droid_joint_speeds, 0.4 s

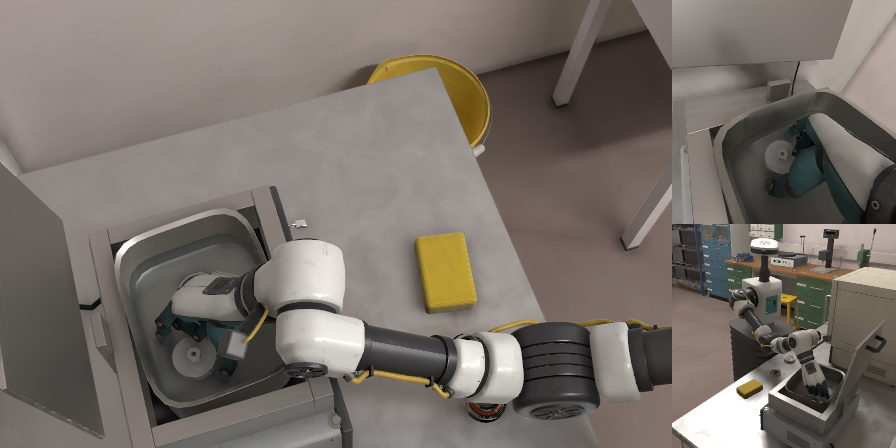R joints 64 2 63 -3 -79 41, 738 -247 124, 24 33 -91, 82 -57 0, 45, tips 16 6 125, 16 88 126, 6 44 75, -10 40 66, -21 39 59. Torso joints 306. Camera 580 120 1184, -1 -45 -89, -100 5 -1

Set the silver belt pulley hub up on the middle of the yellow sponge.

[0.03, 0.00, -0.01, -0.01, -0.03, 0.00, 0.85, -0.001, 0.039, 0.000, -0.003, -0.050, 0.000, 0.000, 0.000, 0.000, 0.000, 0.000, 0.000, 0.000, 0.000, 0.000, 0.000]
